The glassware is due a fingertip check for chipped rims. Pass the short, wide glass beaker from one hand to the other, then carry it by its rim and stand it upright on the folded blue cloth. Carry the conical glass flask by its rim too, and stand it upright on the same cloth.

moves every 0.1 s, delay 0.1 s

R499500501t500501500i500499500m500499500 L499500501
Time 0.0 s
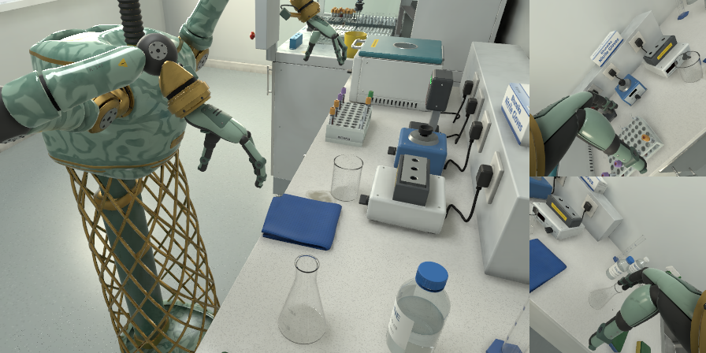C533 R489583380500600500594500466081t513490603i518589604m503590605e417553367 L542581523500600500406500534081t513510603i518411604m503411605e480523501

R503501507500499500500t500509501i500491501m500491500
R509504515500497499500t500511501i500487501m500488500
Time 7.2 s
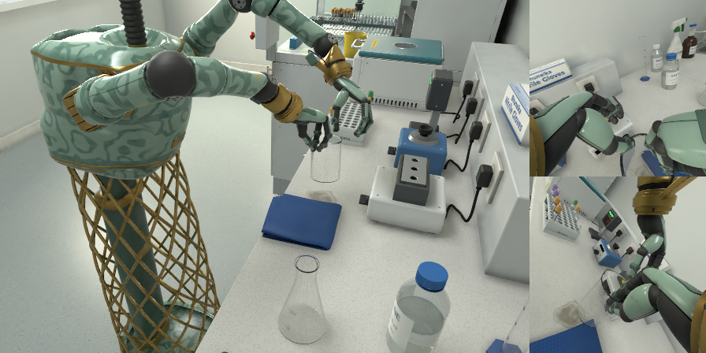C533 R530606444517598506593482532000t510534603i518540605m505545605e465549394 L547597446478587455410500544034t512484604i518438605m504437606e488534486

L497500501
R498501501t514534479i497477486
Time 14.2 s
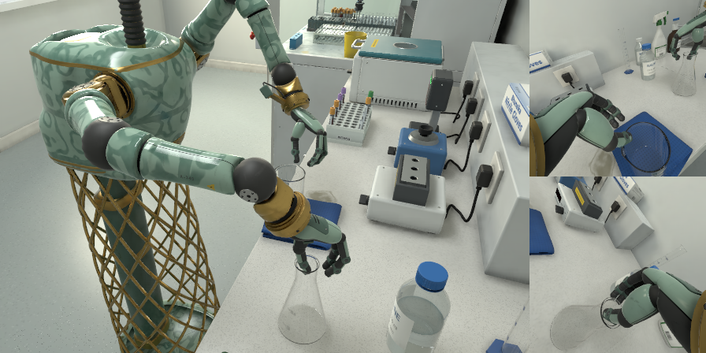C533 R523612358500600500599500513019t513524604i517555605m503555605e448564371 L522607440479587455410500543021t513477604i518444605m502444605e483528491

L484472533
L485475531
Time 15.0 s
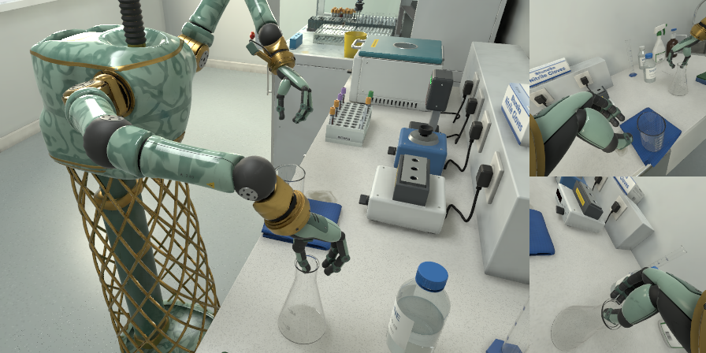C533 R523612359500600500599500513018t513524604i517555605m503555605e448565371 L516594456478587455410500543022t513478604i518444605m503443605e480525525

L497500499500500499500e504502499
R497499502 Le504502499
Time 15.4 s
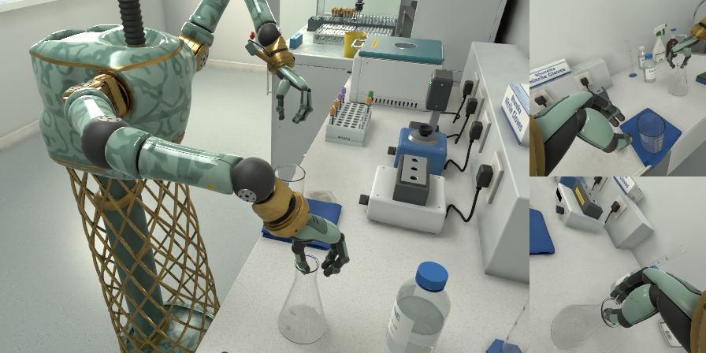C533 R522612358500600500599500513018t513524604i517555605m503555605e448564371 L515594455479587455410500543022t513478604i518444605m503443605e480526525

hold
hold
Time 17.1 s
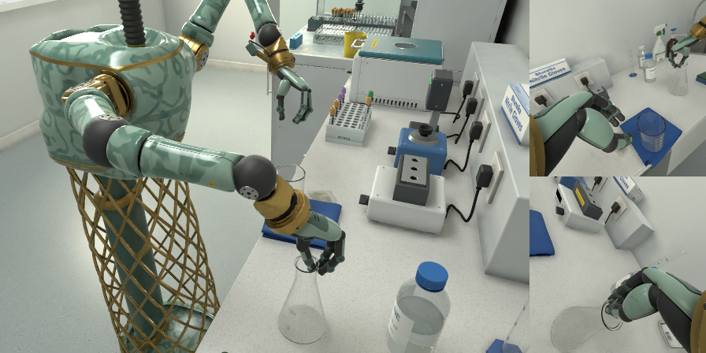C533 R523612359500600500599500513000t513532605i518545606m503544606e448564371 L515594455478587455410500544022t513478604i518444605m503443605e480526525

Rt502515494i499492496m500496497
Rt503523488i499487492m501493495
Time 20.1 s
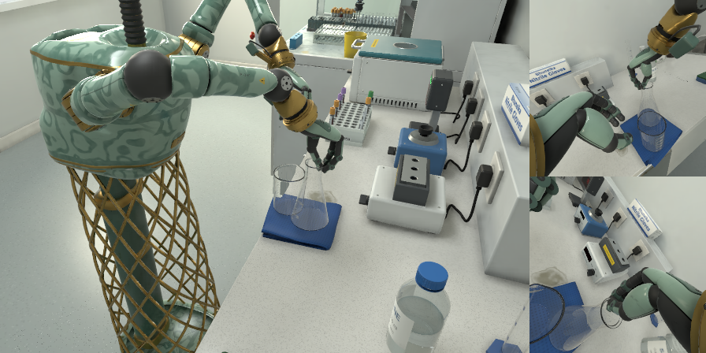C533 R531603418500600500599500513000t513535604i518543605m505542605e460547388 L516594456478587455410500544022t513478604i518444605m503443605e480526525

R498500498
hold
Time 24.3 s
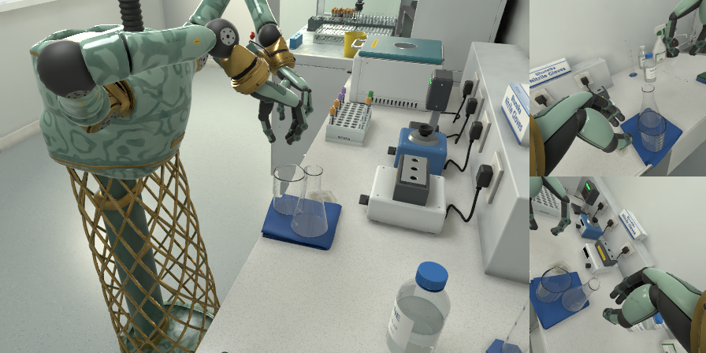C533 R509581407500600500599500513017t513524604i518554605m504554605e437541376 L516594456478587455410500543022t513478604i518444605m503443605e480526525

hold
hold
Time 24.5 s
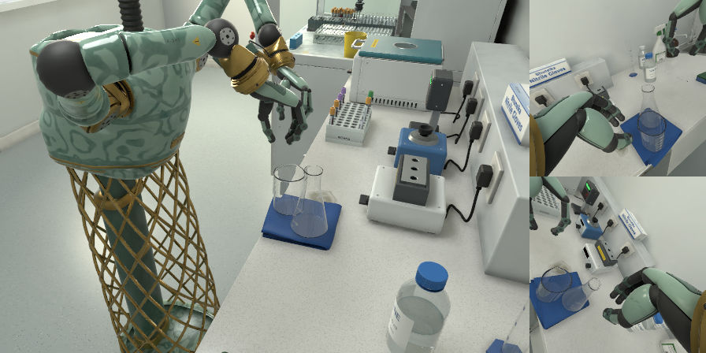C533 R509581407500600500599500513017t513524604i518554605m504554605e437541376 L516594456478587455410500543022t513478604i518444605m503443605e480526525

hold
hold
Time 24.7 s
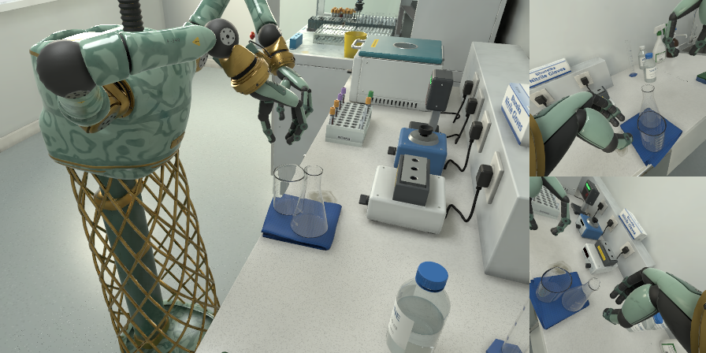C533 R509581407500600500599500513017t513524604i518554605m504554605e437541376 L516594456478587455410500543022t513478604i518444605m503443605e480526525

done
